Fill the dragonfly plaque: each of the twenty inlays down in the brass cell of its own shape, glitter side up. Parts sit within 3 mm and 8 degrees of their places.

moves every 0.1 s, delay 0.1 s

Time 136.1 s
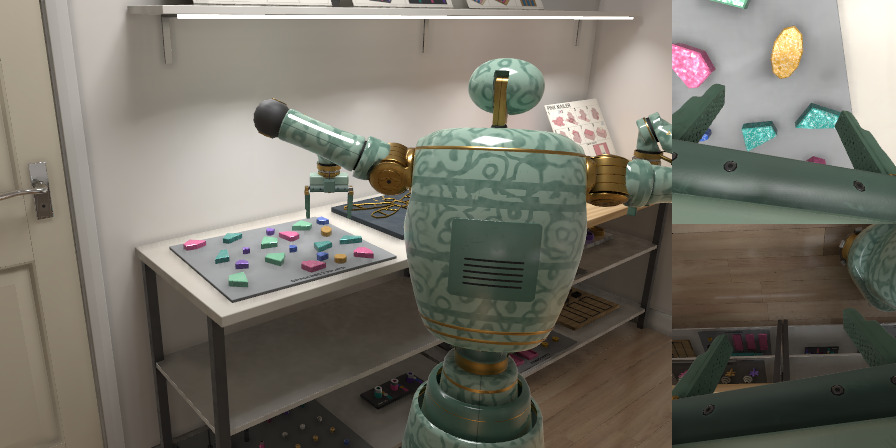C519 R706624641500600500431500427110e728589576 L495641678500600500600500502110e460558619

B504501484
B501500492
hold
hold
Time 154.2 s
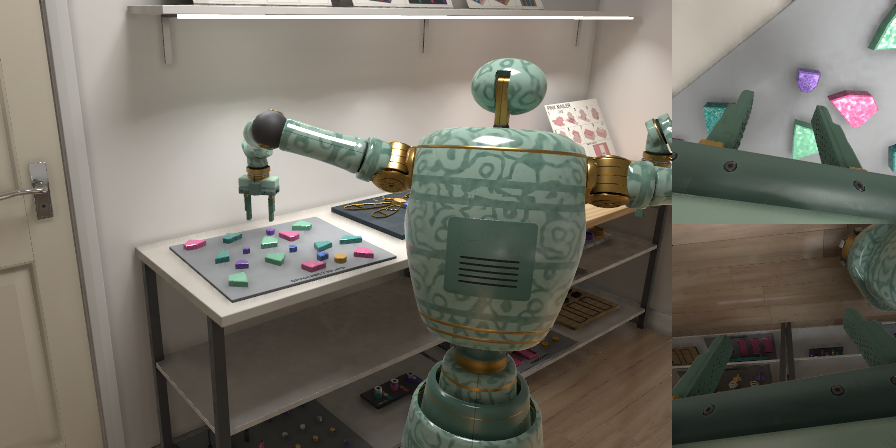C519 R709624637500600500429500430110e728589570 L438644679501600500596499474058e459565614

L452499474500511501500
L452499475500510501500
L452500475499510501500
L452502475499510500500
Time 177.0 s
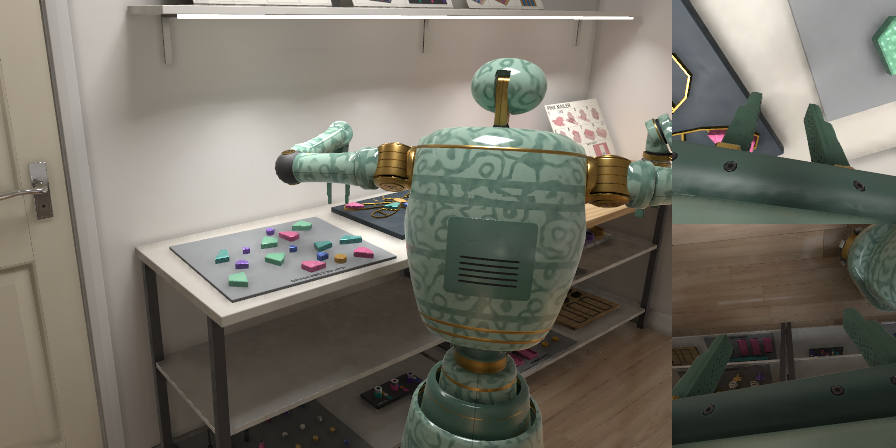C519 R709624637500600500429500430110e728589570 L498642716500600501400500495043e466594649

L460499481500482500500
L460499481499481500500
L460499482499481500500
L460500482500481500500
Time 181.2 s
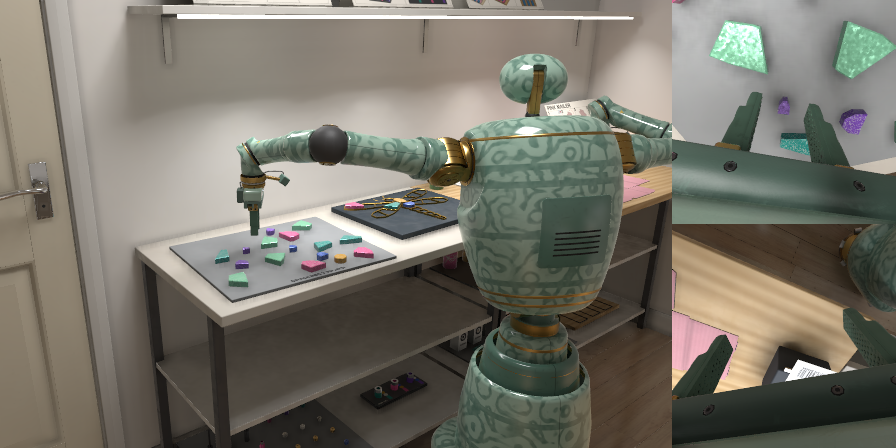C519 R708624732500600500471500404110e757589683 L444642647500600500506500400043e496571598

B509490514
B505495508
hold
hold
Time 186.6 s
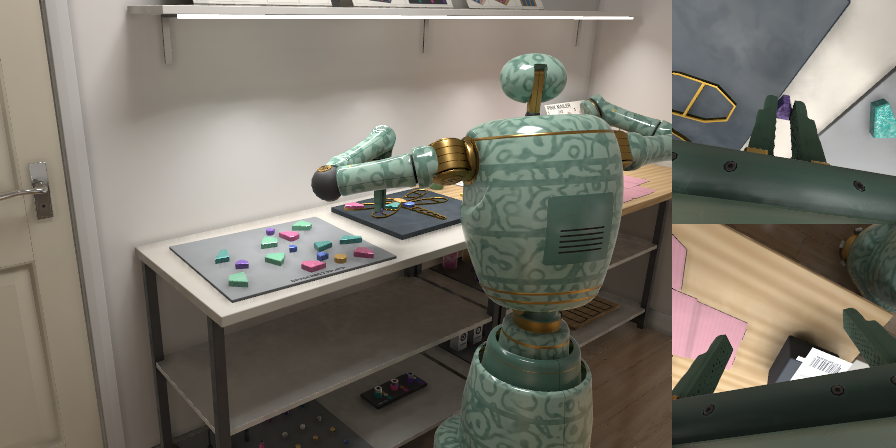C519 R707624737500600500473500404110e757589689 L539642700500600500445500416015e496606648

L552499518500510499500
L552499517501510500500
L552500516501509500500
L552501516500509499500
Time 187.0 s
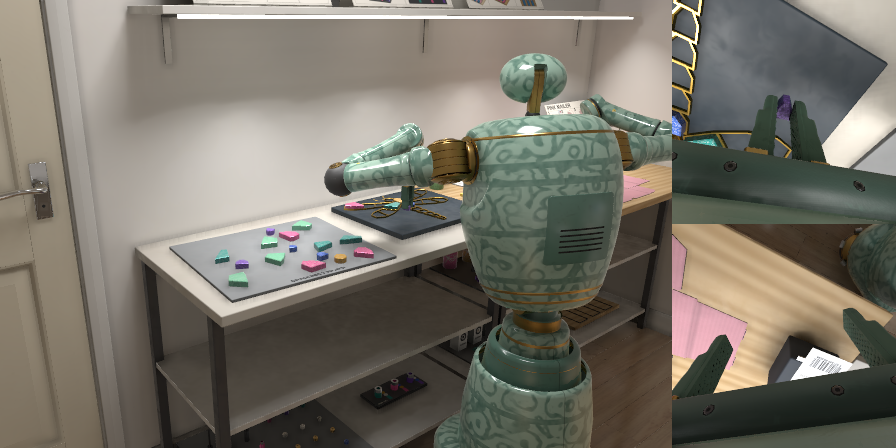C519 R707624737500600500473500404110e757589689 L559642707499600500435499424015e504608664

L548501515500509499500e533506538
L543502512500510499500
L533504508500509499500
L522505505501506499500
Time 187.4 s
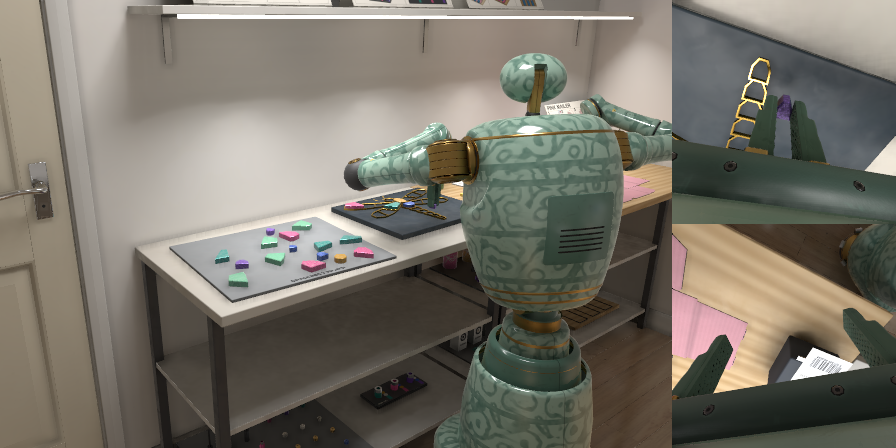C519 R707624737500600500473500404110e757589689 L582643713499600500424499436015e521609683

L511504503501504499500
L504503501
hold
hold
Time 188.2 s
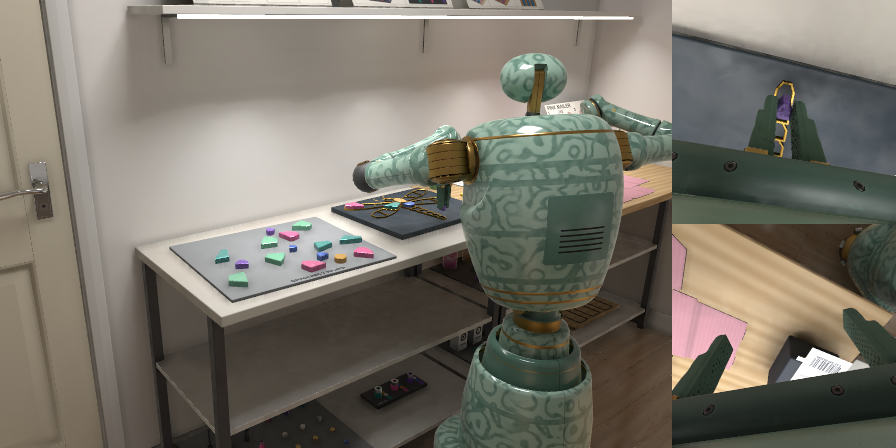C519 R707624737500600500473500404110e757589689 L586645714500600500421500439015e523612684

L500514500
L500511500e503513496
L500506500e502510497
L500503499
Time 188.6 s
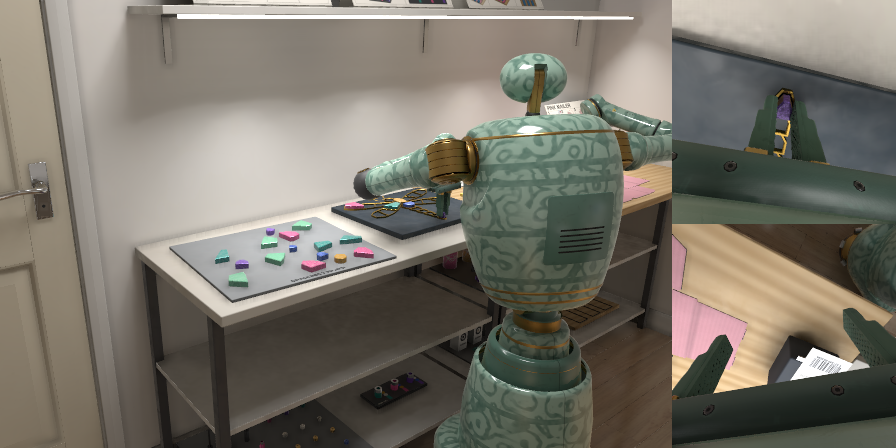C519 R707624737500600500473500404110e757589689 L586651714500600500421500439015e524617682

hold
L500500499
hold
L500500500500500500520
hold
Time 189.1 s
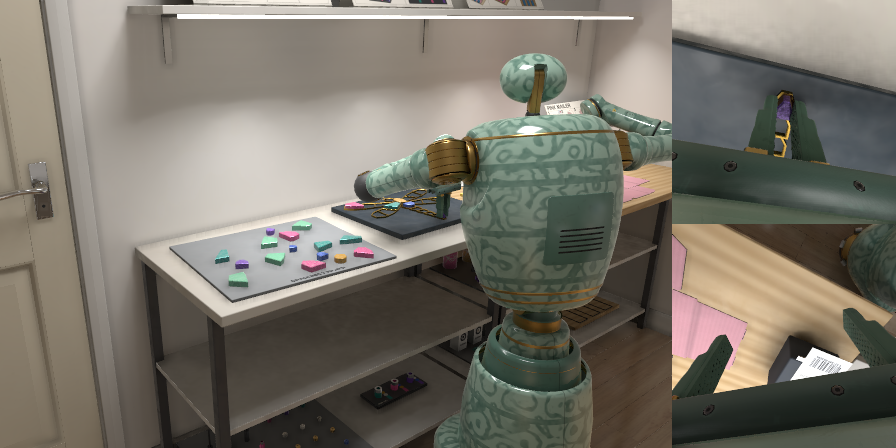C519 R707624737500600500473500404110e757589689 L586652714500600500421500439015e524618682

hold
hold
L500498499
L500492499
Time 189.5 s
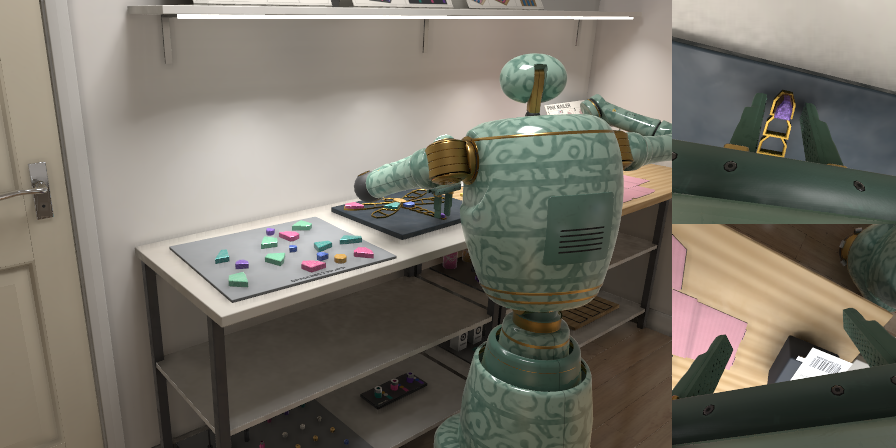C519 R707624737500600500473500404110e757589689 L586652714500600500421500439035e524618682

L499485499
L495485499500498500500
L489489497500496500500
L478493494500494500500
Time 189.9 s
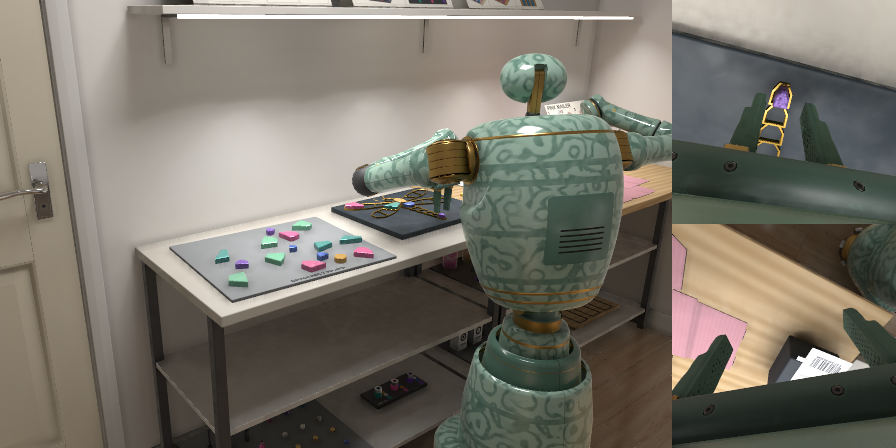C519 R707624737500600500473500404110e757589689 L583646714500600500423500436035e521613682

L469495491500492500500
L459496488500491500500e471497470
L453498486499490500500e469498462
L450499483499490500500e470497457
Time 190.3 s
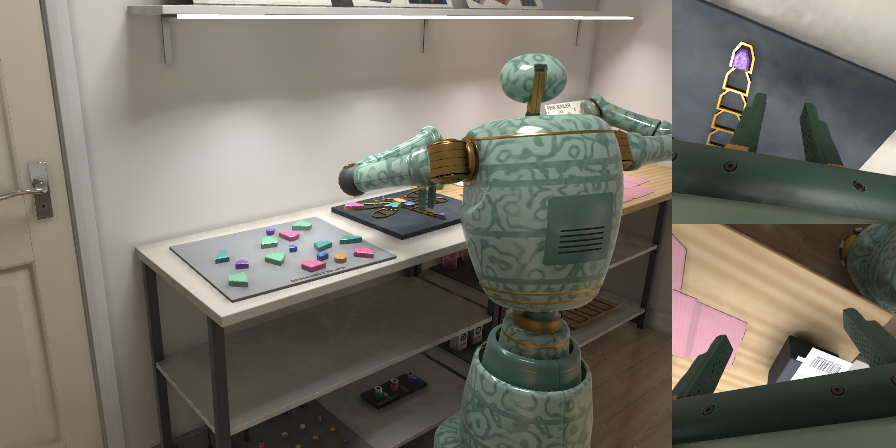C519 R707624737500600500473500404110e757589689 L567645709500600500432500427035e509611670

L450499482500490501500
L451500481500490501500
L452500480500490500500
L451500479500489500500
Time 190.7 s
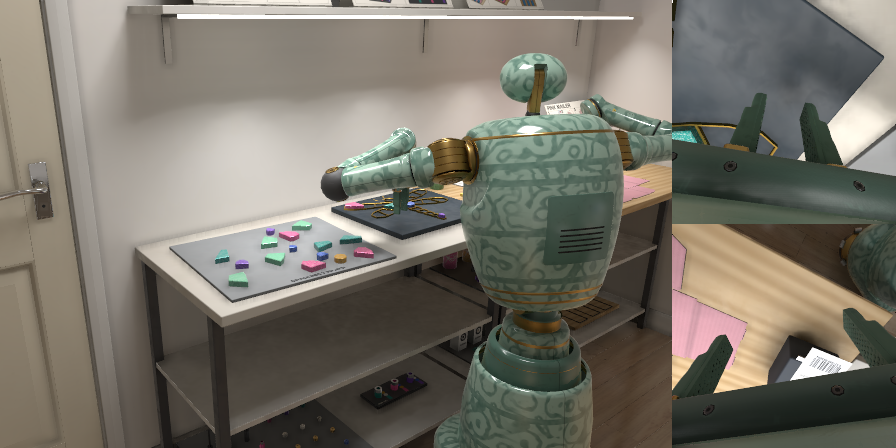C519 R707624737500600500473500404110e757589689 L545645702501600501444501417035e498608649

L452499477499490501500
L453499476499490501500
L454500475500490501500
L455500474500490500500
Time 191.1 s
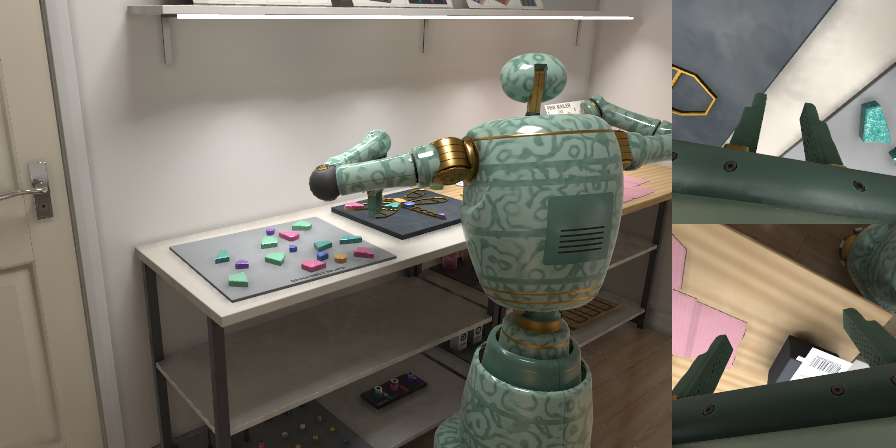C519 R707624737500600500473500404110e757589689 L525645692500600500457500410035e492599627

L456499473500490500500
L456499472500490501500
L457499471500490501500
L457499470500489500500
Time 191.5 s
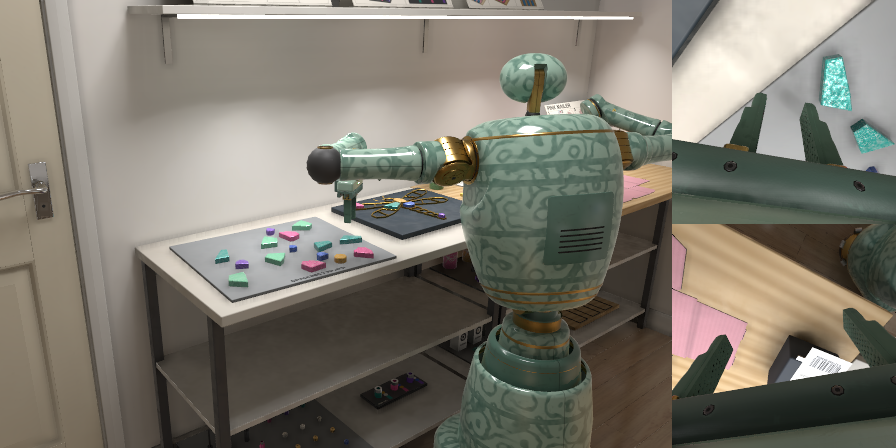C519 R707624737500600500473500404110e757589689 L505645680500600500471500404035e493581609

L458499468500489500500
L459499467500490500500
L460499467500490500500
L461500466500490500500
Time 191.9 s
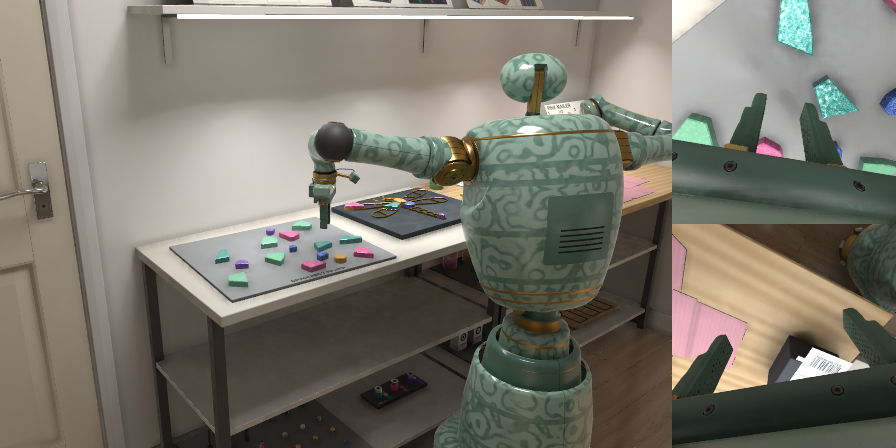C519 R707624737500600500473500404110e757589689 L487645666500600501487501401035e499567598

L462502465499490500500
L467504468499490501500
L473505473500490501500
L481506480500492501500
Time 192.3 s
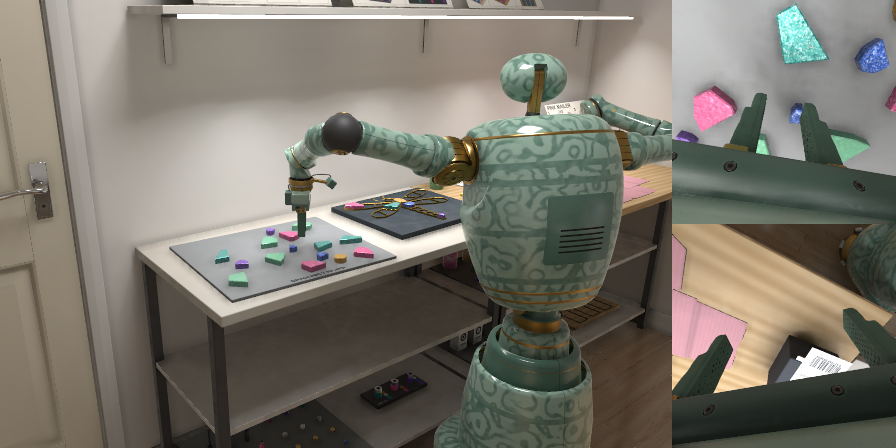C519 R707624737500600500473500404110e757589689 L472646653500600500502500400035e502563593

L489506488500494500500
L495505495
L499504498
hold
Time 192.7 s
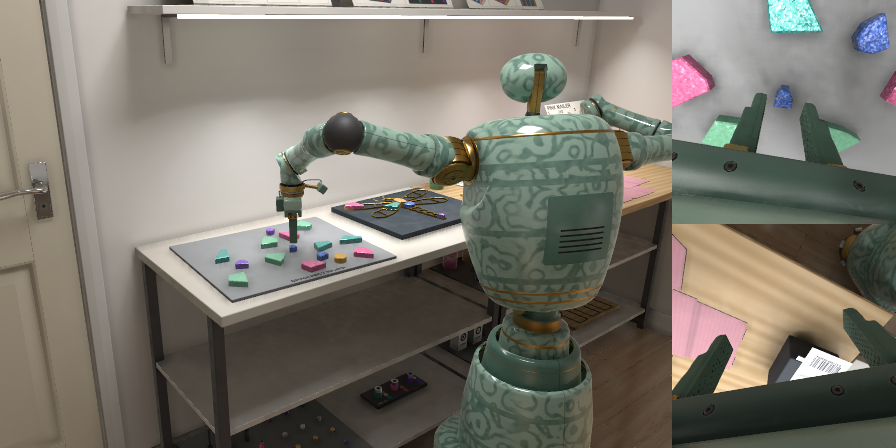C519 R707624737500600500473500404110e757589689 L469649650500600500508500400035e502563593

L500500500
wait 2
L501508500500495500500
L501516501500492500500
L500515501500494500500
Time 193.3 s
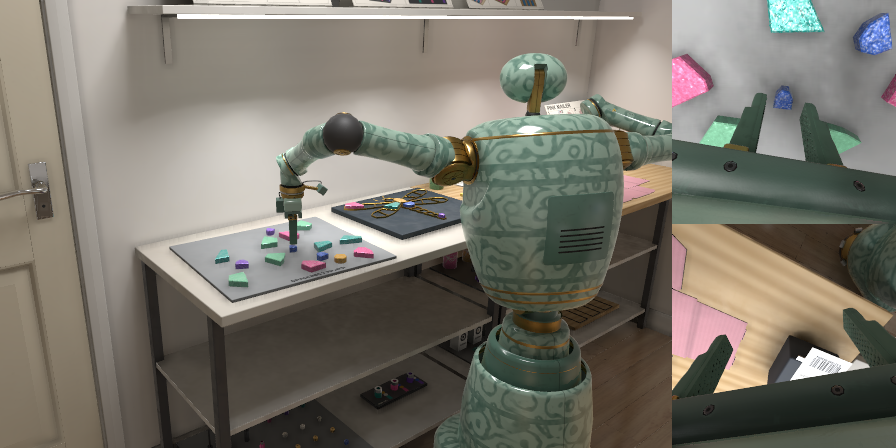C519 R707624737500600500473500404110e757589689 L469651650500600500512500401035e501564594

L500510500
L500504499
hold
hold
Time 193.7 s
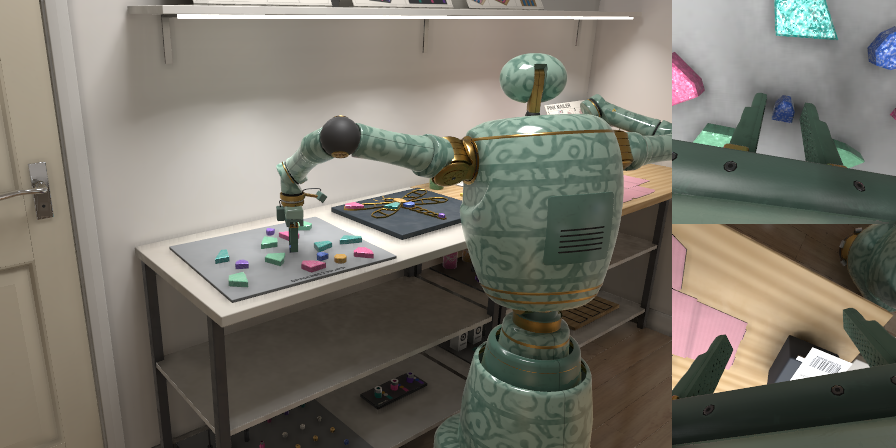C519 R707624737500600500473500404110e757589689 L469655650500600500516500401035e501565595

L500500500500500500481
hold
hold
hold
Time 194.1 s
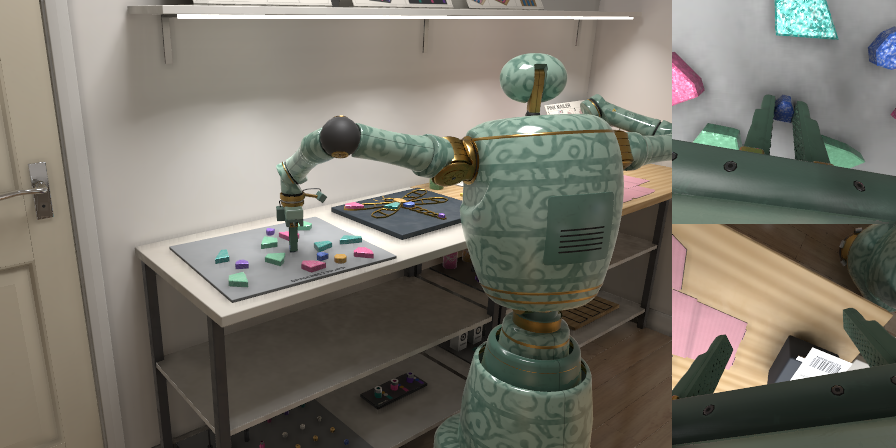C519 R707624737500600500473500404110e757589689 L469655650500600500516500401019e501565595

L501498500
L501493500
L501486500
L504479503500502500500
L509476507500505500500e504495495
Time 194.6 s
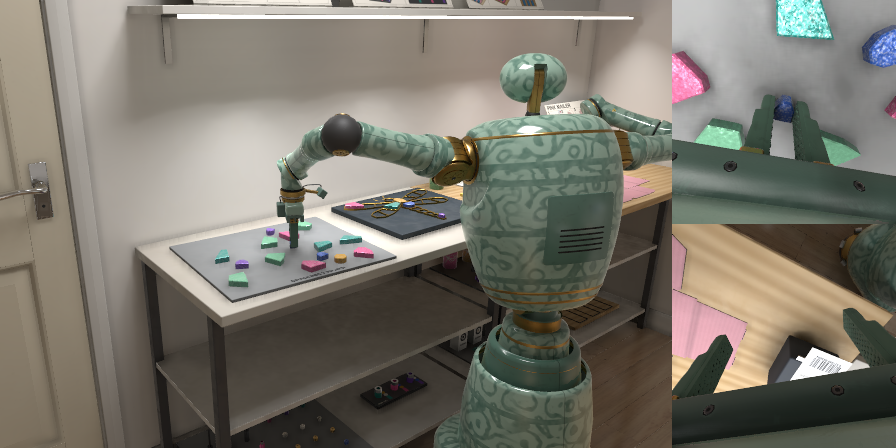C519 R707624737500600500473500404110e757589689 L470650651500600500515500401019e502563594

L518479515500507500500
L527484522500509500500
L536490529500511500500
L541495533500512500500
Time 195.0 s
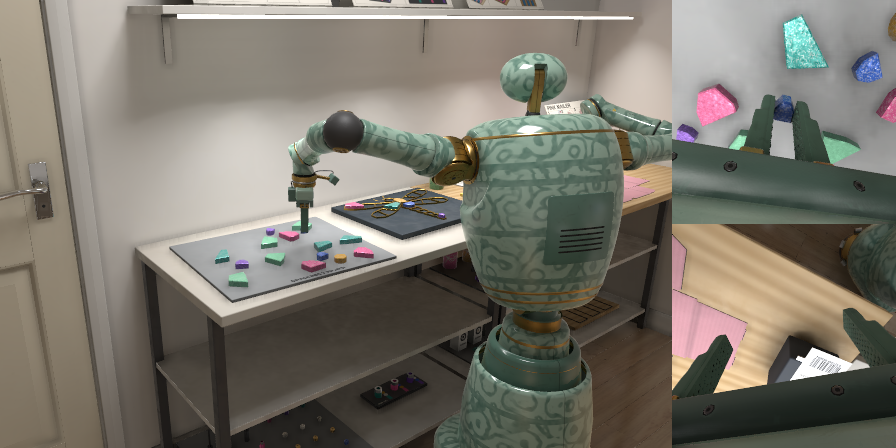C519 R707624737500600500473500404110e757589689 L481643660499600500501500400019e502562595

L544499534500512499500
L545500533500512499500
L546500533500512499500
L546500533500512499500
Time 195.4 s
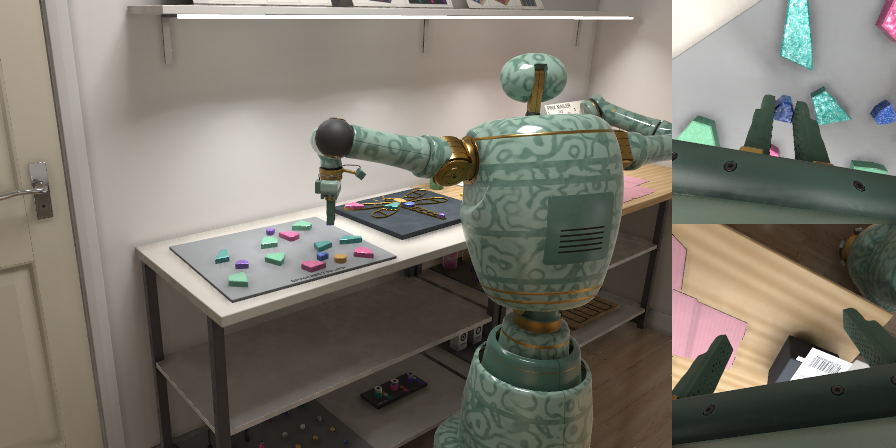C519 R707624737500600500473500404110e757589689 L498642672499600500485500401019e498567601

L546501532500512499500
L547501531500512500500e489570542
L547500530501512500500e498569551
L547499531501512500500
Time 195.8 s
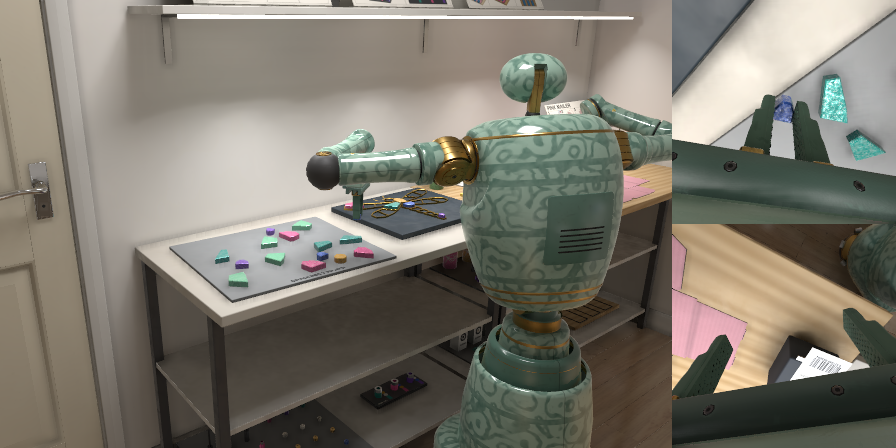C519 R707624737500600500473500404110e757589689 L521642687500600500465500406019e492597622

L548500530500512500500
L548500529500512500500
L549500528500512500500
L549500527500512499500e518506555
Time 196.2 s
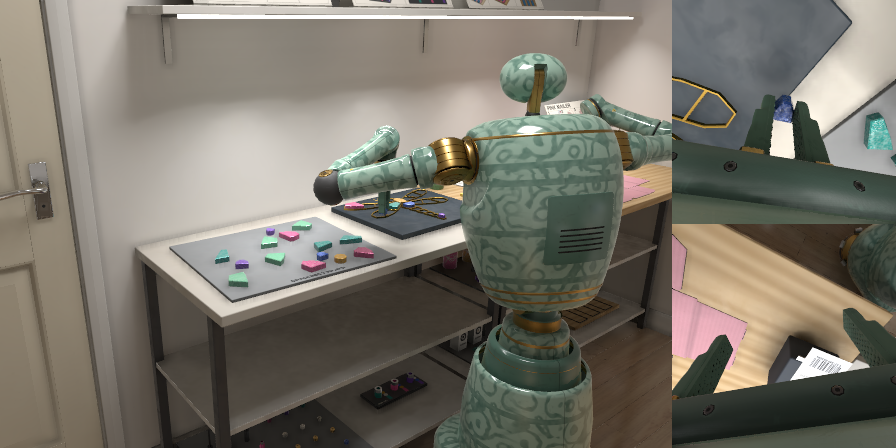C519 R707624737500600500473500404110e757589689 L542642700499600500449499414019e497609648

L550499526501512499500
L550500526501512499500e525500550
L551501525500512499500e528498549
L550502523500512499500e532501544
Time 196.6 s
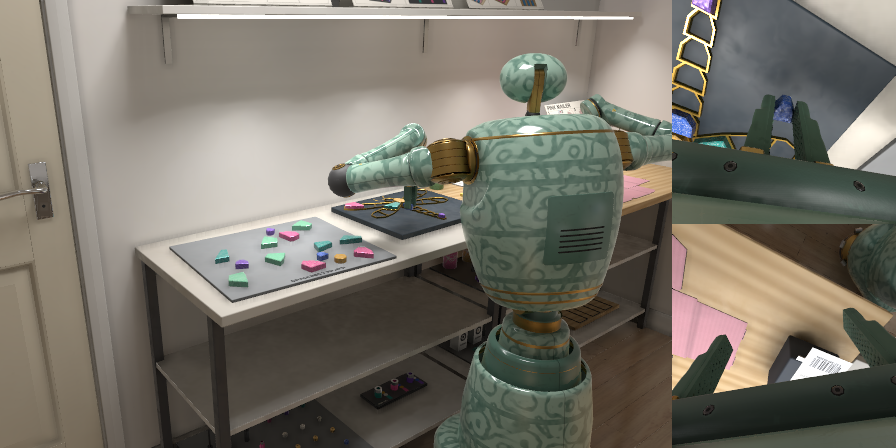C519 R707624737500600500473500404110e757589689 L564642711499600499434499425019e508609670

L545503520501512499500e532506536
L537504517501512499500e530509527
L526506512500509499500
L516507507500506499500
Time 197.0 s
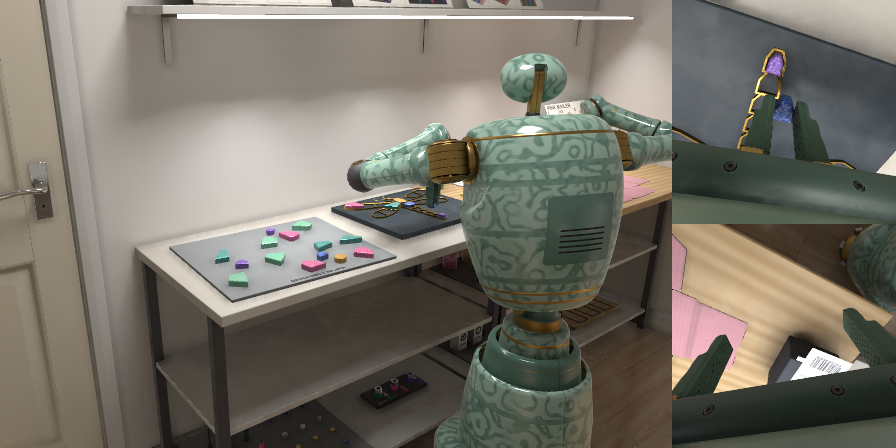C519 R707624737500600500473500404110e757589689 L580644719499600500423499437019e521611683

L507506502500504499500
L501503500
hold
L500500499
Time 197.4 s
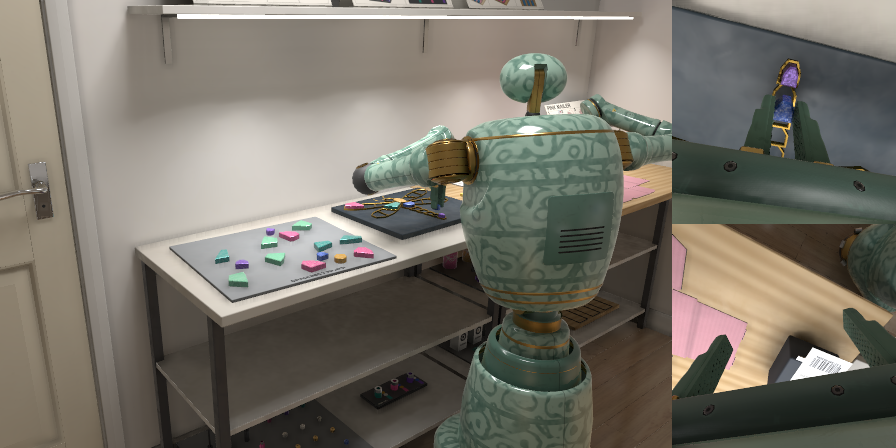C519 R707624737500600500473500404110e757589689 L582646719500600500420500440019e523613684

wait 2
L500505500500499500500
L500509500500498500500
L500511499501498500500
L500509499
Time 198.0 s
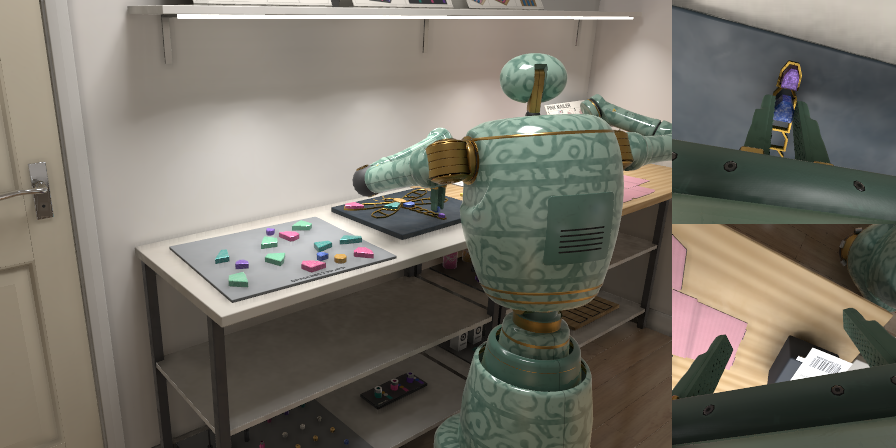C519 R707624737500600500473500404110e757589689 L582649719500600500421500438019e523616683

L499507499
L499505500
L500503500
hold
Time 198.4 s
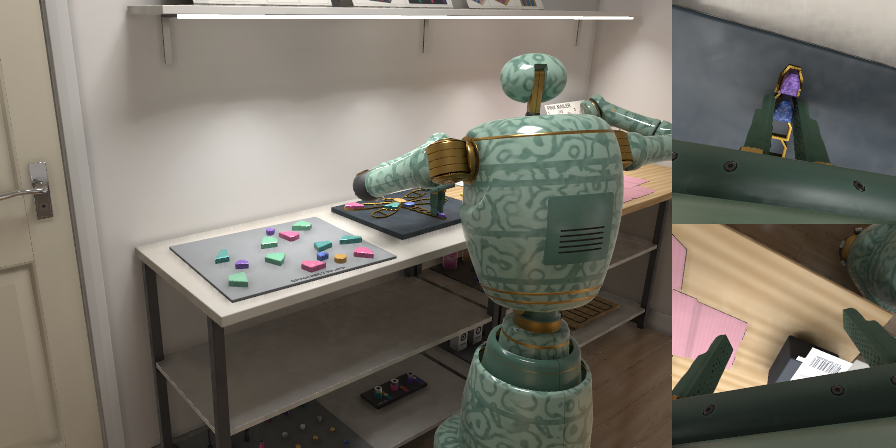C519 R707624737500600500473500404110e757589689 L582652719500600500422500438019e523618681

hold
hold
L500499500500500500519
hold
hold
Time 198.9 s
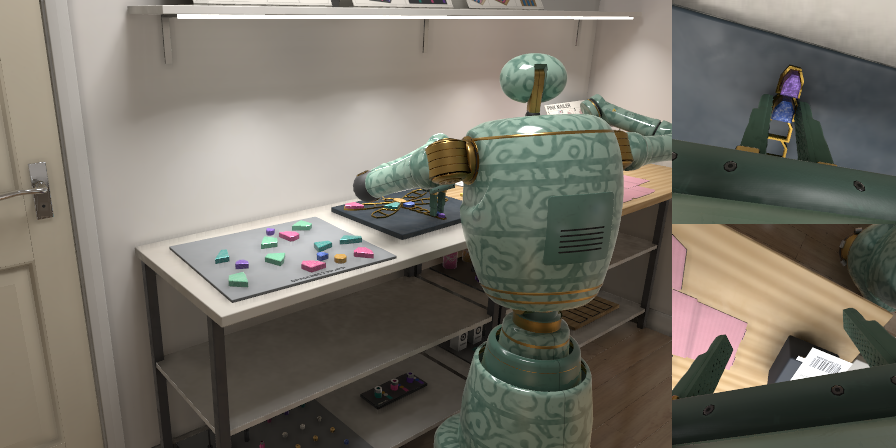C519 R707624737500600500473500404110e757589689 L582652719500600500422500438038e523618682

L500500499
L500496499
L500488499
L497484499500499500500
L492487498500496500500
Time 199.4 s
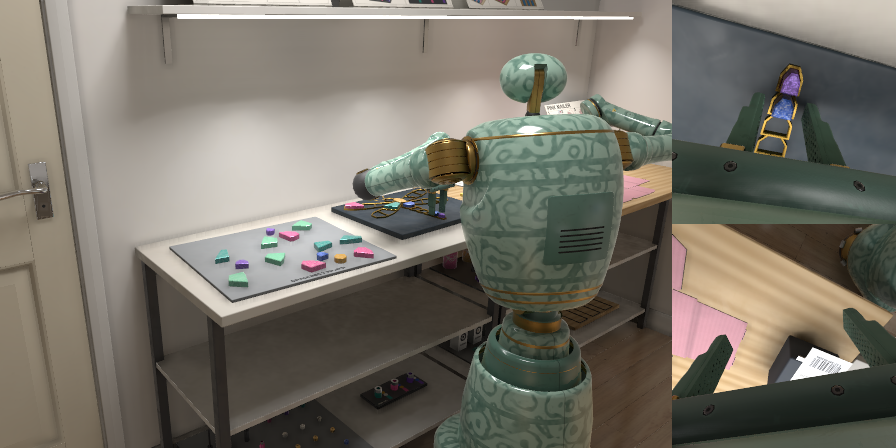C519 R707624737500600500473500404110e757589689 L582649719500600500422500438038e522614683

L483491495500492500500e487493492
L474494492499488500500e480494484
L464496489500483500500e473493475
L455497487500479500500e469493467
